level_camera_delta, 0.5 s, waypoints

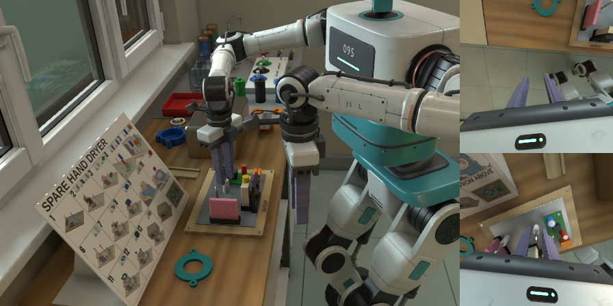R -66 697 1089, 1 100 -1, 64 0 76, 28. L 95 566 747, 0 100 0, -4 0 100, 40. Base. Camera 764, -4 50 87, 100 8 0

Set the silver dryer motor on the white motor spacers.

R504427513500500500540 L500500500 B500500500
